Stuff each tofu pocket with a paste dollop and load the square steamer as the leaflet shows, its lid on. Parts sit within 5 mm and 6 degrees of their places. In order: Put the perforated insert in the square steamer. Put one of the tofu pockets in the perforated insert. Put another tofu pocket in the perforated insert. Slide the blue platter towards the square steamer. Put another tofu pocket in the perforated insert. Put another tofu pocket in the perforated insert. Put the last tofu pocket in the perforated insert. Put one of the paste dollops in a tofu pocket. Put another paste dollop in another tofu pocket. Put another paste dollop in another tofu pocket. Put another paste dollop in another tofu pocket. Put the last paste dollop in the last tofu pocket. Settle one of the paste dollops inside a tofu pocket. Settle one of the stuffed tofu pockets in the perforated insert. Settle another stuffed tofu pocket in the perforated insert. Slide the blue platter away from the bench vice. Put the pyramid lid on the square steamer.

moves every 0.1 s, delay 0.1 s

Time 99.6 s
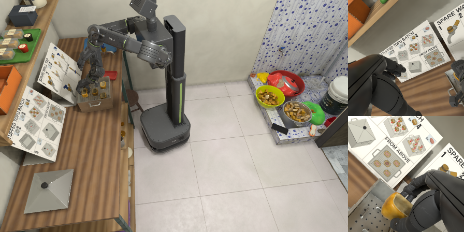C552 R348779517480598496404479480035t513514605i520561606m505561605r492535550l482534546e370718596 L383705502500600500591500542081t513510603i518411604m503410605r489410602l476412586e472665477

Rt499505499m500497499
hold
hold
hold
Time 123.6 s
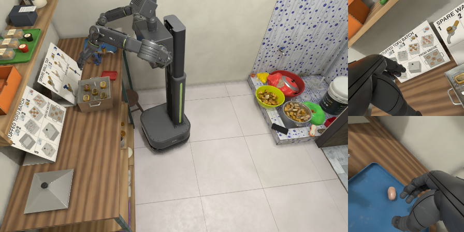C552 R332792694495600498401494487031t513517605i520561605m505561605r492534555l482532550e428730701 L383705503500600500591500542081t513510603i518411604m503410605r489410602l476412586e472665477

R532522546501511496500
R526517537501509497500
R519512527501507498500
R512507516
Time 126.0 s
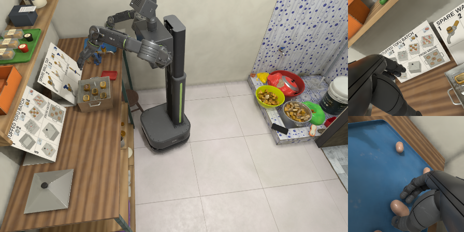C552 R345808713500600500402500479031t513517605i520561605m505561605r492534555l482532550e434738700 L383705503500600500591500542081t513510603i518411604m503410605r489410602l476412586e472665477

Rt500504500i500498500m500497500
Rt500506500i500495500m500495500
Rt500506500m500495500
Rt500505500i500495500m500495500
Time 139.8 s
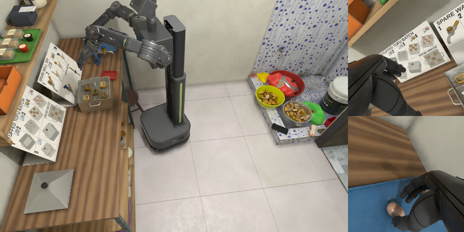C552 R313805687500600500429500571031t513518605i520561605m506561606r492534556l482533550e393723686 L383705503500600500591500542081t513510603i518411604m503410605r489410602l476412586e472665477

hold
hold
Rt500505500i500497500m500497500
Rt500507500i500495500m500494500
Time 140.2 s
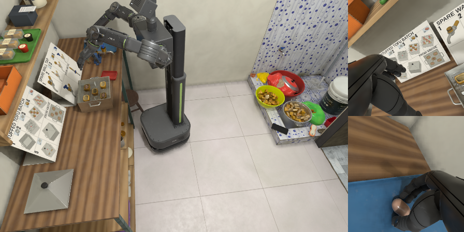C552 R313809687500600499428500570031t513518605i520561605m506561606r492534556l482533550e392724686 L383705503500600500591500542081t513510603i518411604m503410605r489410602l476412586e472665477

Ri500495500
Rt500506500i500495500m500494500
Rt500506500i500495500m500494500
Rt500502500i500499500m500499500
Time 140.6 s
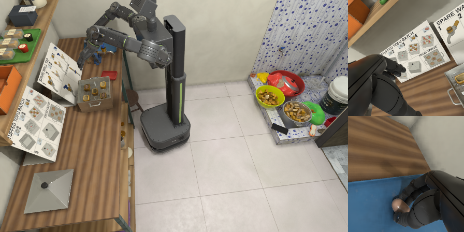C552 R313809687500600499428500570019t513524605i520555606m506555606r492534556l482533550e392724686 L383705503500600500591500542081t513510603i518411604m503410605r489410602l476412586e472665477

Rt500506498i499498499m500498498r500500499
R501499500r500500498l500500498
R501497500t500508498i500496499m500495499r500500497
R501490498l500500498
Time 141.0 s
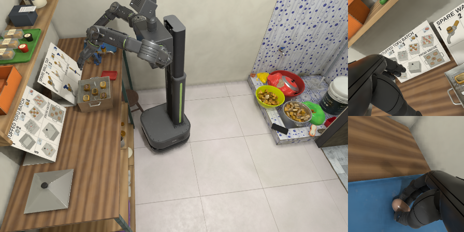C552 R313809687500600499428500570017t512526605i520555605m506555605r492534554l482533549e392724686 L383705503500600500591500542081t513510603i518411604m503410605r489410602l476412586e472665477

R501481493500499500500
R502471482500497500500
R502464469500495500500
R503462455500493500500
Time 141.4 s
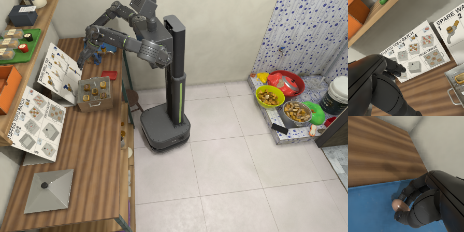C552 R313803684500600499427500568015t512526605i520554605m506553606r492534553l482533547e394723687 L383705503500600500591500542081t513510603i518411604m503410605r489410602l476412586e472665477

R503464444500491500500
R503469437500490500500
R503472434500489500500
R503476431500489500500
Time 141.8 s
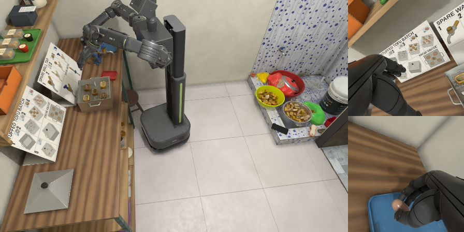C552 R313791666500600500421500561015t512526605i520553605m506553606r492534553l482533547e395721688 L383705503500600500591500542081t513510603i518411604m503410605r489410602l476412586e472665477

R504478430500488500500
R505481429500488500500
R506482429500488500500
R507485430499489500500t501506499r500501499l500500499
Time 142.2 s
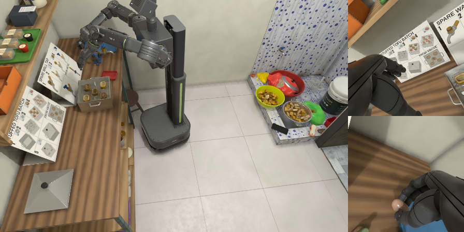C552 R314785643499600500413499550015t512526605i520553605m506553606r492534553l482533547e389719683 L383705503500600500591500542081t513510603i518411604m503410605r489410602l476412586e472665477

R509487429499489500500e474493470
R511489429499488500500e473491466
R513490429500488500500e473490463
R515492430500488500500e474488460
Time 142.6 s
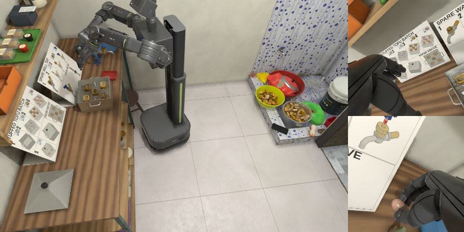C552 R316780619499600500407500538015t513526605i520553605m506553606r492535552l482533546e381717674 L383705503500600500591500542081t513510603i518411604m503410605r489410602l476412586e472665477

R516493430500488500500e475486456
R518494430500488500500e477482453
R519496431500488500500e479485450
R520496431499488499500e482483447
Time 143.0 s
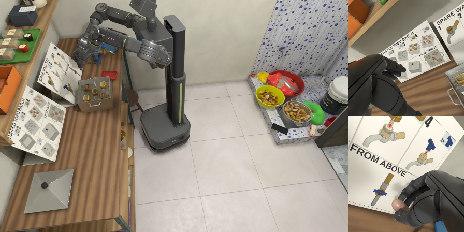C552 R321779596499600500403499525015t513526605i520553605m506553606r492535552l482533546e372713660 L383705503500600500591500542081t513510603i518411604m503410605r489410602l476412586e472665477

R520497431499488499500e485484445
R521498432500488500500e488488445
R522499432500488500500e491493446
R524500432500488500500e494497446
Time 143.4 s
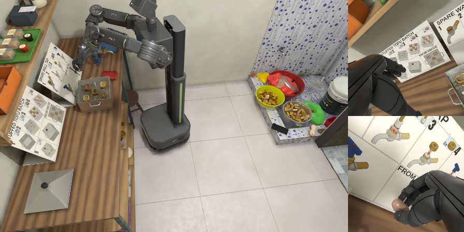C552 R327778573500600500401500511015t513526605i520553605m506553606r492535552l482533546e367707642 L383705503500600500591500542081t513510603i518411604m503410605r489410602l476412586e472665477

R524501432499488500500e498493442
R525501433499488500500e501494441
R525502433499488500500e504498442
R526502433500488500500e506506445
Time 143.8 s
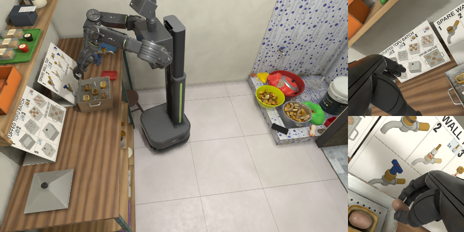C552 R335778550500600500400500498015t513526605i520553605m506553606r492535552l482533546e365705623 L383705502500600500591500542081t513510603i518411604m503410605r489410602l476412586e472665477

R526503434499488500500e509509445
R525503438499489501500
R523503443499490501500
R519502454499492500500
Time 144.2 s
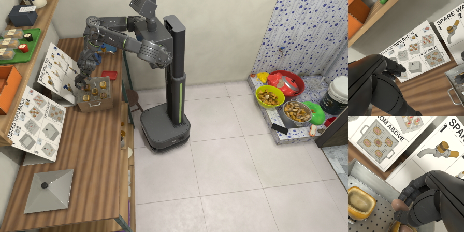C552 R343780528500600501401500485015t513526605i520553605m506553606r492535552l482533546e368707605 L383705502500600500591500542081t513510603i518411604m503410605r489410602l476412586e472665477

R514502466499494500500
R508501481499496500500
R504500492
hold
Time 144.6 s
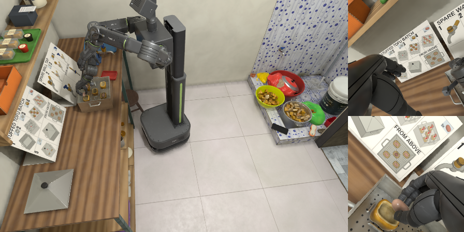C552 R347781517500600500402500478015t513526605i520553605m506553606r492535552l482533546e371710594 L383705502500600500591500542081t513510603i518411604m503410605r489410602l476412586e472665477

hold
hold
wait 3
R500500503
R500500504
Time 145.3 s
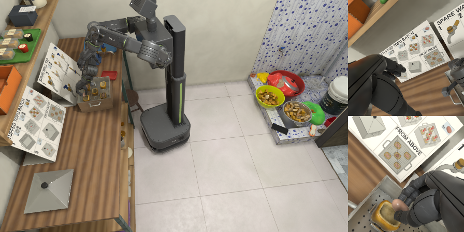C552 R347780517500600500403500477015t513526605i520553605m506553606r492535552l482533546e371711594 L383705502500600500591500542081t513510603i518411604m503410605r489410602l476412586e472665477

hold
hold
hold
R502507500500499500500
R502515500500498500500e501508496
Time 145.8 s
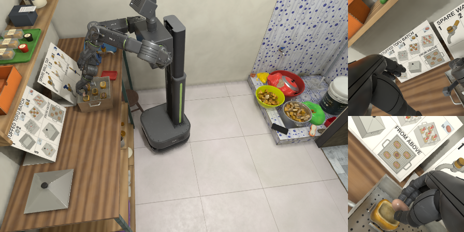C552 R347781517500600500403500478015t513526605i520553605m506553606r492535552l482533546e371711595 L383705502500600500591500542081t513510603i518411604m503410605r489410602l476412586e472665477

R502520500e502509494
R501518501t501505499i499498500m499497499e501510496
R501512501500499501500t500502500i500499500m500499500e501507497
Rt500499500i500501500m500501500
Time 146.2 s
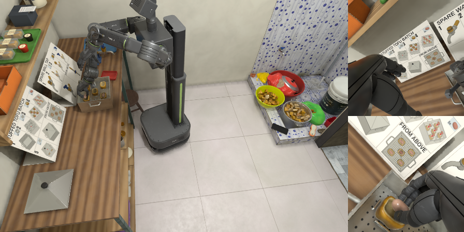C552 R347786517500600500403500476015t513526605i520554605m506553606r492535552l482533546e371713593 L383705502500600500591500542081t513510603i518411604m503410605r489410602l476412586e472665477

Rt500499500m500502500
Rt500498500i500502500m500502500
Rt500498500i500503500m500503500
Rt500493500i500506500m500505500r500500501l500500501
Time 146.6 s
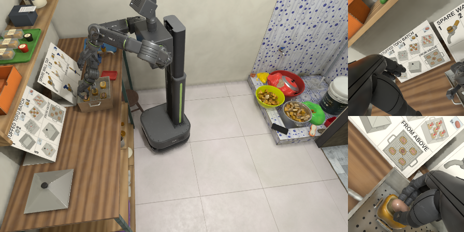C552 R348788517499600500403499475019t513524605i520555605m506555606r492535552l482533546e371714593 L383705502500600500591500542081t513510603i518411604m503410605r489410602l476412586e472665477

Rt500494499i500506500m500505499r500500502
Ri500503500r500499502l500500501
Rt500499499r500499502l500500501
R501498501i500499500l500500501
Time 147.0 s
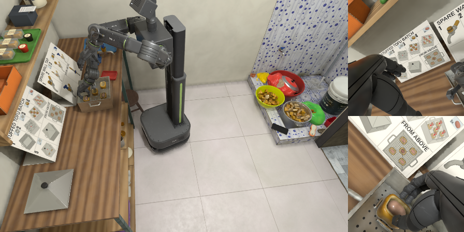C552 R348788517499600500403499475030t513518605i520561605m506560605r492534553l482533547e372714593 L383705502500600500591500542081t513510603i518411604m503410605r489410602l476412586e472665477

R500493502r500500502l500500501
R498488503l500500501
R493483506l500500501
R489482508l500500501
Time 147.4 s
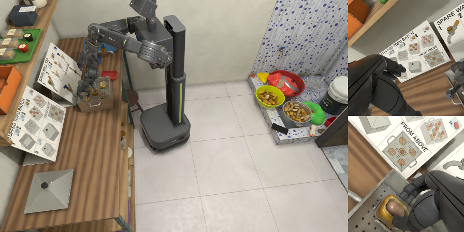C552 R347786517499600500403499475030t513518604i520560605m506561605r492534555l482533549e371713594 L383705502500600500591500542081t513510603i518411604m503410605r489410602l476412586e472665477

R487484509m500499500
R487487509
R491492507
hold
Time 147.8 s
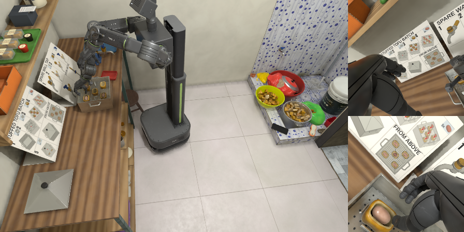C552 R343781519499600500403499475029t513518604i520560605m506560605r492534556l482533549e370710597 L383705502500600500591500542081t513510603i518411604m503410605r489410602l476412586e472665477

hold
hold
R505503498
R510507495
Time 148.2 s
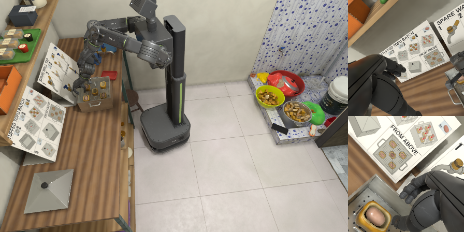C552 R342780520499600500403499475029t513518604i520560605m506560605r492534556l482533550e370710598 L383705502500600500591500542081t513510603i518411604m503410605r489410602l476412586e472665477

R514512492
R514514492
R511516494
R507516497
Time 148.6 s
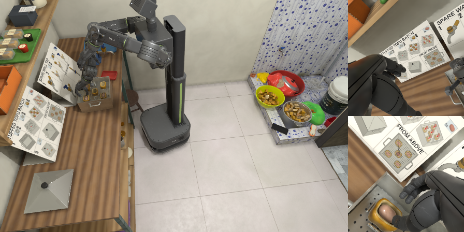C552 R346784517499600500403499475029t513518604i520560605m506560605r492534556l482533550e371712595 L383705502500600500591500542081t513510603i518411604m503410605r489410602l476412586e472665477

R504511499
Re501503498
hold
Rt500502500i500496500m500497500
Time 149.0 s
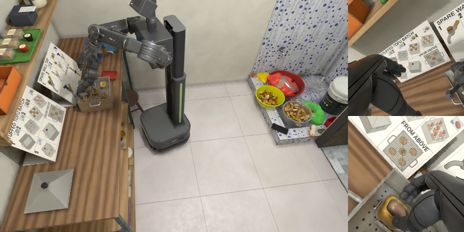C552 R347788516499600500403499475029t513518604i520560605m506560605r492534556l482533550e371715593 L383705502500600500591500542081t513510603i518411604m503410605r489410602l476412586e472665477

Rt500508500i500494500m500492500
Rt500510500i500494500m500495500
R501500501500500499500t500504500i500494500m500495500
Rt500504500i500495500m500496500
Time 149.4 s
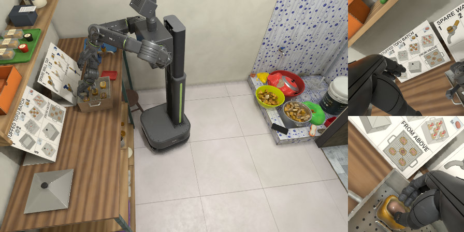C552 R347788516499600500403499475016t513526604i520554606m506554605r492534556l482533550e371715593 L383705502500600500591500542081t513510603i518411604m503410605r489410602l476412586e472665477

Rt500502499i499498499m500498499r500500499
Rt500503499i499499499m499498499r500500498l501500499
Ri500499500
Ri500499500m500499500r500500498l500500498
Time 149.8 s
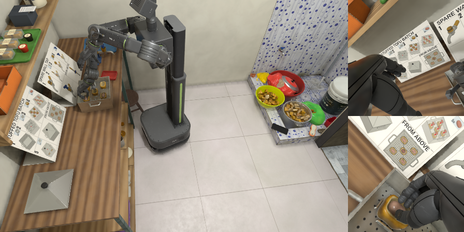C552 R347788516500600500403500475010t513529604i520551605m505551604r492534554l482533549e371715593 L383705502500600500591500542081t513510603i518411604m503410605r489410602l476412586e472665477

Rt500499501m500500501r500500501l500500501
Rt500500501
Rt500501500r499500500l500500501
Rt500501500i500501500m500499500r500500501l500500501
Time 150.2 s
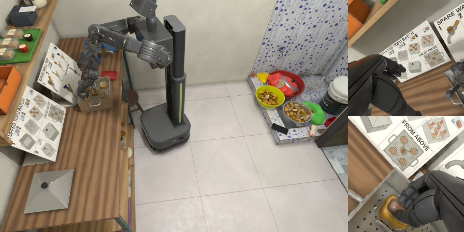C552 R347788516500600500403500475009t513528604i520550605m505551605r492534555l482533549e371715593 L383705502500600500591500542081t513510603i518411604m503410605r489410602l476412586e472665477

Rt500502499i500499500m500498499r500500499l500500499
Ri500499500
Rr500500498
Rl500500499
hold
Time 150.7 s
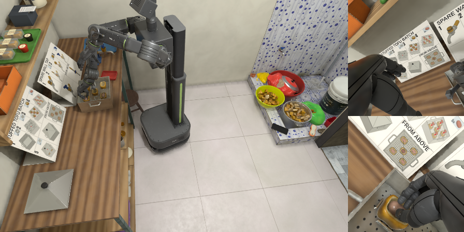C552 R347788516500600500403500475007t513530604i520549605m505549605r492534553l482533548e371715593 L383705502500600500591500542081t513510603i518411604m503410605r489410602l476412586e472665477

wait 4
Rt500499500i500501500m500501500
Rt500498500i500502500m500502500
Rt500497500i500503500m500503500
Rt500496500i500504500m500504500
Rt500491501i500508501m500509501r500500501l500500501
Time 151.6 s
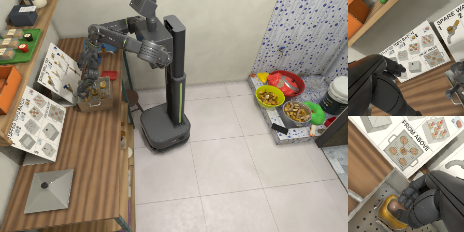C552 R347788516500600500403500475010t513528604i520551605m505551605r492534553l482533548e371715593 L383705502500600500591500542081t513510603i518411604m503410605r489410602l476412586e472665477

Rr500500502
Ri500505500
Rt500497500l500500501
hold
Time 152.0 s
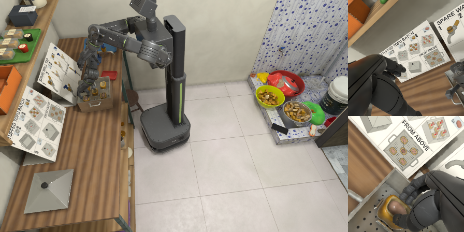C552 R347788516500600500403500475026t513520604i520559606m505559605r492534555l482533549e371715593 L383705502500600500591500542081t513510603i518411604m503410605r489410602l476412586e472665477

Ri500501500
R500498502r500500501
R499493502
R498487503
R494483505
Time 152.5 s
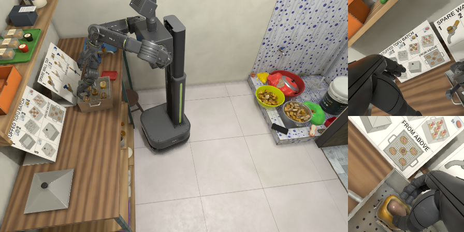C552 R347787517500600500403500475028t513519604i520560605m505560606r492534556l482533550e371714593 L383705502500600500591500542081t513510603i518411604m503410605r489410602l476412586e472665477

R490482508
R487484510e497491509
R487487510e498491507
R491492507
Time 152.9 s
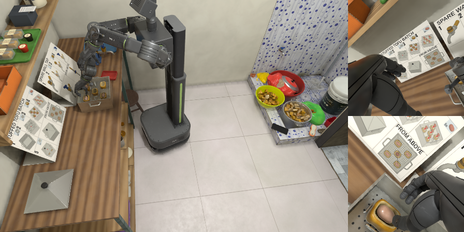C552 R344782518500600500403500475028t513519604i520560605m505560606r492534556l482533550e370712596 L383705502500600500591500542081t513510603i518411604m503410605r489410602l476412586e472665477

hold
R499498502
hold
hold
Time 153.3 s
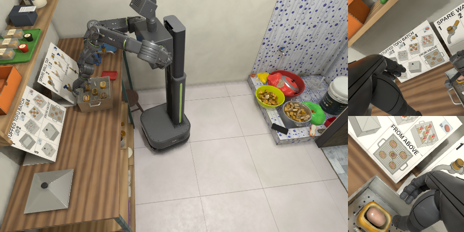C552 R342780520500600500403500475028t513519604i520560605m505560606r492534556l482533550e370710597 L383705502500600500591500542081t513510603i518411604m503410605r489410602l476412586e472665477

hold
R498499510499502500500
R494499521499505500500t500499500i500501500m500501500
R488499538499509500500
R484499550499511500500
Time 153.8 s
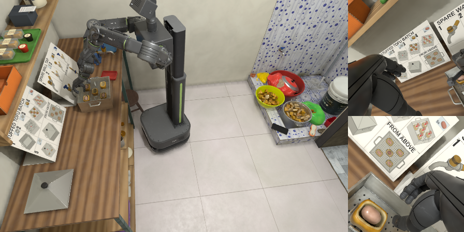C552 R341780523500600500402500478029t513519604i520560605m505560606r492534556l482533550e369709599 L383705502500600500591500542081t513510603i518411604m503410605r489410602l476412586e472665477

R480498561499514500500t500499500e490492544
R479499567499515500500e491493549
R479499570499516500500e494492550
R480500571499517500500e496496551
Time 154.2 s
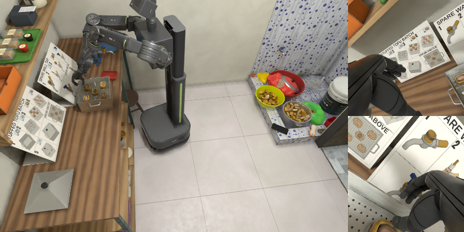C552 R334780543500600498400500493031t513518604i520561605m505561606r492534556l482533550e366707613 L383705502500600500591500542081t513510603i518411604m503410605r489410602l476412586e472665477

R480501571499517500500e499498551
R481502571499517499500e502499552
R481502572500517500500e504502550
R482503572500517500500e507501550
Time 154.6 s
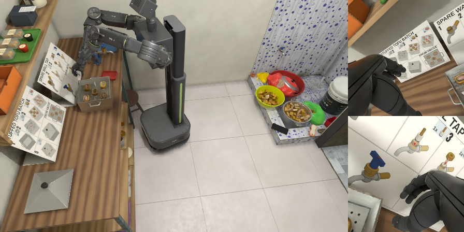C552 R327780566499600496401500512031t513518604i520561605m505561606r492534556l482533550e365706631 L383705502500600500591500542081t513510603i518411604m503410605r489410602l476412586e472665477

R483503572500517500500e509503548
R484504571499516500500e512504548
R485505571499516500500e514505546
R485505571499516500500
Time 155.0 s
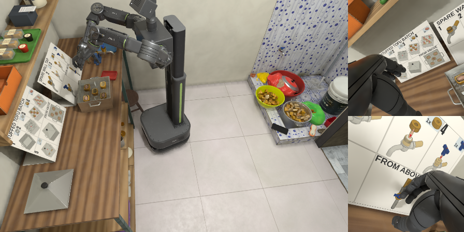C552 R322782590498600495405500531031t513518604i520561605m505561606r492534556l482533550e368707648 L383705503500600500591500542081t513510603i518411604m503410605r489410602l476412586e472665477

R486506571500517500500
R487506571500517501500
R488507571500517501500e519510536
R488507572499517501500e520510534
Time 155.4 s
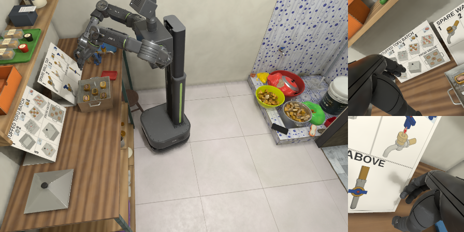C552 R317784613497600494412500548031t513518604i520561605m505561606r492534556l482533550e374709663 L383705503500600500591500542081t513510603i518411604m503410605r489410602l476412586e472665477

R489508571499516501500e520513531
R489509571499516501500e521516530
R490509571500516501500e519515525
R491510572500517501500e519512522
